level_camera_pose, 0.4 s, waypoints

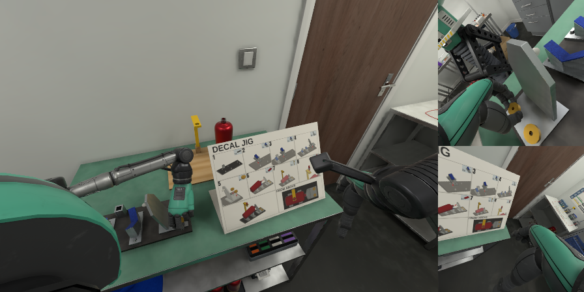R 265 348 225, 0 100 0, 50 0 87, 96, tips 15 -12 123, 21 106 124, 4 106 125, -13 107 122, -28 104 102. L -143 547 323, 0 100 -1, 2 1 100, 17, tips 24 -33 123, 23 -67 125, 5 -63 124, -10 -43 56, -22 -42 51. Base. Head 30 34. Camera 584, -1 60 80, 100 2 0
R566587306500600500550500587096t500500500i500500500m500500500r500500500l500500500 L464637331500600499502501600017t500500500i500500500m500500500r500500500l500500500 B500500500 E500500

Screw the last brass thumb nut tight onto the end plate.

L464636331500600500503500600021t500503500i500497500m500497500l501500501
